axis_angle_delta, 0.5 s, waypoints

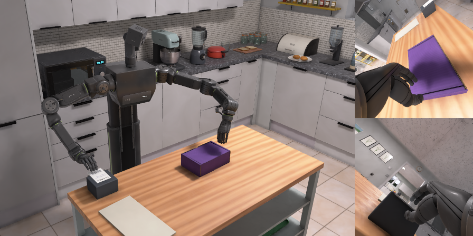R 445 -412 77, 84 8 -53, 53 5 85, 24, tips 13 21 104, 18 57 105, 3 58 105, -11 58 102, -23 60 92. L 604 293 135, -7 12 -99, -50 86 14, 30, tips 12 -18 105, 18 -61 106, 4 -61 106, -11 -61 102, -23 -63 92. Base. Camera 1979 -893 1107, -76 49 -42, 54 84 1

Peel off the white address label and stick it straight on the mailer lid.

right position: 0.0 0.0 0.0; rotation: -0.49 0.79 -0.36 0.1; gripper: 0.9; thumb: 0.0 0.5 0.0; index: 0.0 -1.1 0.0; middle: 0.0 -0.8 0.0; ring: 0.0 -0.9 0.0; little: 0.0 -0.9 0.0
left position: 0.0 0.0 0.0; gripper: 3.0; thumb: 0.0 0.0 0.0; index: 0.0 0.1 0.0; ring: 0.0 0.0 0.0; little: 0.0 0.0 0.0
base: 0.0 0.0 0.0
